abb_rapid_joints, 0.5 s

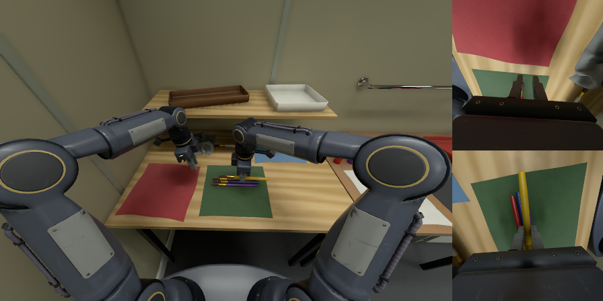R joints -13 29 21 93 -28 74 -41, 438 -65 60, 0 -1 -100, -100 10 0, 14. L joints -3 25 15 86 -17 74 -69, 479 132 87, 0 -17 -99, 100 -2 0, 21. Torso joints 309. Base. Head 0 42. Camera 56 0 549, 74 0 -67, 0 -100 0
T_ROB_R: MoveAbsJ [-12.7,28.7,21.0,92.5,-28.2,74.2,-41.1], vmax, fine, tool0;
T_ROB_R: g_MoveTo 13.9;
T_ROB_L: MoveAbsJ [-3.3,24.7,15.5,85.6,-16.7,74.3,-68.6], vmax, fine, tool0;
T_ROB_L: g_MoveTo 20.9;
Set_torso [308.8];
Set_base [0.0,0.0,0.0];
Set_head [-0.1,42.1];

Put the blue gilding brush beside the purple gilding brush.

T_ROB_R: MoveAbsJ [-14.4,32.4,21.4,92.4,-29.6,71.3,-41.1], vmax, fine, tool0;
T_ROB_R: g_MoveTo 11.2;
Set_head [-0.1,42.2];
